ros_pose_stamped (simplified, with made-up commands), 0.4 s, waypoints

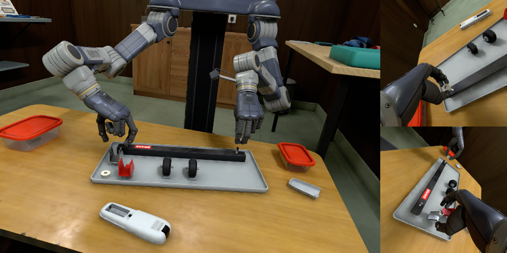R 575 -297 581, -1 0 -100, 9 100 0, 44, tips 15 17 124, 24 76 125, 6 77 125, -10 40 66, -21 39 60. L 522 61 580, 0 0 -100, -100 1 0, 15, tips 15 -31 124, 24 -60 125, 6 -61 125, -10 -42 56, -22 -42 51. Base. Camera 1195 -140 901, -91 7 -40, 4 100 8
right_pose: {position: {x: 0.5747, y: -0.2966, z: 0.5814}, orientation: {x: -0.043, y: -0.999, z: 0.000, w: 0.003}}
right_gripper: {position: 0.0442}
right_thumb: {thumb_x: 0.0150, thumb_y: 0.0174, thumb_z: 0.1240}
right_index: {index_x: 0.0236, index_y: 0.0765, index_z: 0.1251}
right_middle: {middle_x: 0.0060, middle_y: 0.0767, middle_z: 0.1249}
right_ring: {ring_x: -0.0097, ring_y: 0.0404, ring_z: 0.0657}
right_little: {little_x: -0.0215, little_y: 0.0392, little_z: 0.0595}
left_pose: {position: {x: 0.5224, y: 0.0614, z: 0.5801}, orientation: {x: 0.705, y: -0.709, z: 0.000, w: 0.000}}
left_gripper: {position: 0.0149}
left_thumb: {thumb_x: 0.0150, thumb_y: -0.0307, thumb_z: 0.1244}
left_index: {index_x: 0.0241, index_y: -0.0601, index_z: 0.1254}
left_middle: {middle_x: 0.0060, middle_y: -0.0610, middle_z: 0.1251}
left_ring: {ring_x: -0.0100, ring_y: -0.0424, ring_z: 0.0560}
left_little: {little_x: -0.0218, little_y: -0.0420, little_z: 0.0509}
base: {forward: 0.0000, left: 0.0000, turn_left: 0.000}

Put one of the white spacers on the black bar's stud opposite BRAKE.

right_pose: {position: {x: 0.5742, y: -0.2968, z: 0.5812}, orientation: {x: -0.043, y: -0.999, z: 0.000, w: 0.003}}
right_gripper: {position: 0.0445}
right_thumb: {thumb_x: 0.0152, thumb_y: 0.0172, thumb_z: 0.1240}
right_index: {index_x: 0.0236, index_y: 0.0767, index_z: 0.1251}
right_middle: {middle_x: 0.0059, middle_y: 0.0769, middle_z: 0.1249}
right_ring: {ring_x: -0.0097, ring_y: 0.0404, ring_z: 0.0647}
right_little: {little_x: -0.0212, little_y: 0.0392, little_z: 0.0595}
left_pose: {position: {x: 0.5226, y: 0.0618, z: 0.5627}, orientation: {x: 0.708, y: -0.706, z: -0.001, w: 0.001}}
left_gripper: {position: 0.0003}
left_thumb: {thumb_x: 0.0169, thumb_y: -0.0458, thumb_z: 0.1201}
left_index: {index_x: 0.0227, index_y: -0.0526, index_z: 0.1231}
left_middle: {middle_x: 0.0059, middle_y: -0.0547, middle_z: 0.1225}
left_ring: {ring_x: -0.0103, ring_y: -0.0418, ring_z: 0.0564}
left_little: {little_x: -0.0210, little_y: -0.0411, little_z: 0.0515}
base: {forward: -0.0003, left: -0.0005, turn_left: 0.000}
